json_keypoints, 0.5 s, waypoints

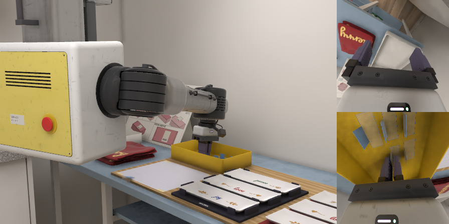R 669 -65 38, -13 4 -99, -94 32 14, 7. L 407 449 236, 0 0 -100, 0 100 0, 94. Base. Camera -752 -802 475, 83 53 -17, 53 -85 -1
{"right": {"points": [685.2, -70.5, 156.8, 681.8, -69.4, 36.1, 656.7, -61.0, 39.9]}, "left": {"points": [407.3, 449.4, 355.8, 407.2, 506.4, 235.8, 407.3, 392.4, 235.8]}, "base": [0.0, 0.0, 0.000]}

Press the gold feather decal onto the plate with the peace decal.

{"right": {"points": [685.6, -71.0, 168.4, 686.1, -71.2, 47.1, 653.3, -60.0, 52.0]}, "left": {"points": [407.1, 449.3, 355.6, 407.0, 506.3, 235.6, 407.1, 392.3, 235.6]}, "base": [0.0, 0.1, 0.000]}
